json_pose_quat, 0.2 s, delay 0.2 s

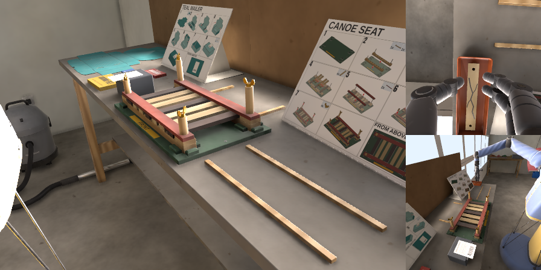R 856 -404 908, -9 -1 -100, -16 99 0, 39, tips 0 -32 177, 15 30 178, -15 30 178. Base. Camera 335 -698 1244, 28 86 -43, 93 -35 -8
{"arm": {"position": [0.856, -0.404, 0.908], "rotation": [0.043, 0.081, -0.996, 0.003], "gripper": 0.039, "thumb": [0.000, -0.032, 0.177], "index": [0.015, 0.030, 0.178], "middle": [-0.015, 0.030, 0.178]}, "base": [0.000, 0.000, 0.000]}

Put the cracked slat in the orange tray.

{"arm": {"position": [0.855, -0.404, 0.915], "rotation": [0.041, 0.081, -0.996, 0.003], "gripper": 0.043, "thumb": [0.000, -0.036, 0.177], "index": [0.015, 0.034, 0.178], "middle": [-0.015, 0.034, 0.178]}}
